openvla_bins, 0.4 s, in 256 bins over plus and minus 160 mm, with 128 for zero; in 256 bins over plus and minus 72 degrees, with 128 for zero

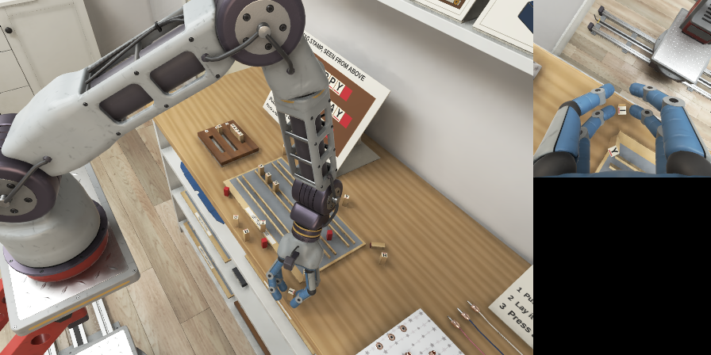R 50 255 850, -20 91 36, -91 -31 29, 20, tips 18 -18 147, 18 18 146, -18 18 147, -18 -18 147. Base. Camera 834, 1 -70 -72

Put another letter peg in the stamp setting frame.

128 129 128 128 128 128 7 128 135 128 128 123 128 128 123 128 128 133 128 128 128 128
